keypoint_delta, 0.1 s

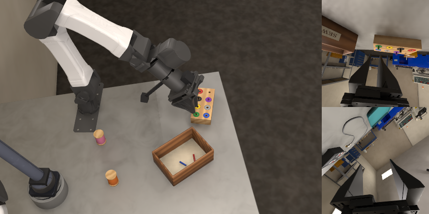R -139 882 153, 96 14 22, -13 -46 88, 75. L 14 944 717, 67 71 -23, 33 -1 94, 22. Camera 1009, -7 79 61, 100 8 0

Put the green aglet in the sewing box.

L501508502502498499502498499
